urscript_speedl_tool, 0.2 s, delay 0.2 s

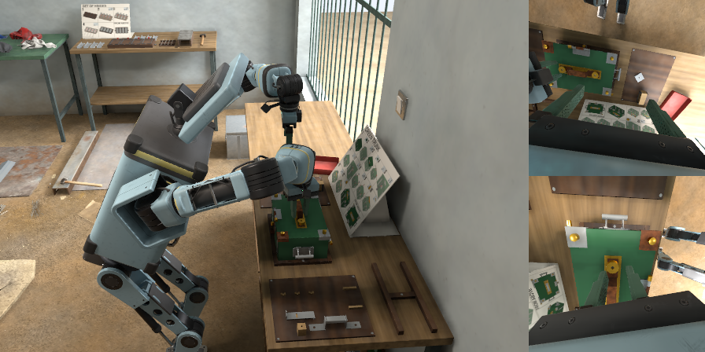R 121 928 1273, -1 100 0, -94 -1 -34, 32. L 85 755 1477, 0 100 0, -2 0 100, 110. Base. Camera 1089, 0 52 85, 100 0 0

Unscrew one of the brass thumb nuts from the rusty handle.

speedl(in_tool([0.000, 0.000, 0.000, 0.00, 0.00, 0.00]), a=5) # right
rq_move(180) # right
speedl(in_tool([0.000, 0.000, 0.000, 0.00, 0.00, 0.00]), a=5) # left
rq_move(0) # left
set_base([0.000, 0.000, 0.00])
